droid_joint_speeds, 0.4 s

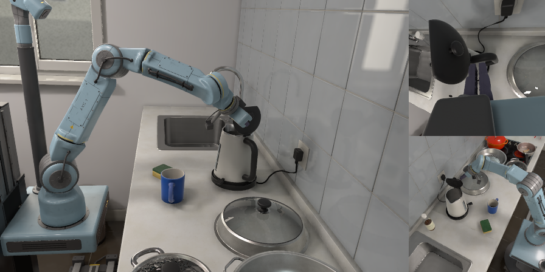R joints -19 23 -38 88 47 56 -76, 675 3 282, 66 35 -66, 33 -93 -15, 4. Torso joints 499. Base. Camera 390 -1032 633, 14 92 -36, 99 -12 5

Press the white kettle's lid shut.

[-0.17, -0.01, -0.07, -0.24, -0.54, 0.21, 0.23, 1.00, 0.000, 0.000, 0.000, 0.000]
